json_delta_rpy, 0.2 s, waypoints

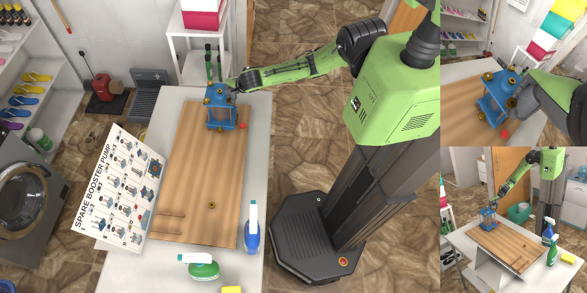R 396 -405 217, 16 2 -99, 16 -99 1, 12, tips 15 27 125, 15 64 125, 6 44 67, -10 42 60. Base. Camera 532 426 1169, -5 -54 -84, -98 19 -7

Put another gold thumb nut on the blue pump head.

{"arm": {"position": {"x": 0.1, "y": 0.6, "z": -5.4}, "rotation": {"roll": 0.0, "pitch": -0.1, "yaw": 1.2}, "grip": 0.00, "thumb": {"thumb_x": 0.1, "thumb_y": 5.6, "thumb_z": -1.0}, "index": {"index_x": 0.4, "index_y": -4.8, "index_z": -1.2}, "middle": {"middle_x": -0.2, "middle_y": -0.4, "middle_z": -0.2}, "ring": {"ring_x": 0.0, "ring_y": 0.0, "ring_z": 0.1}}}
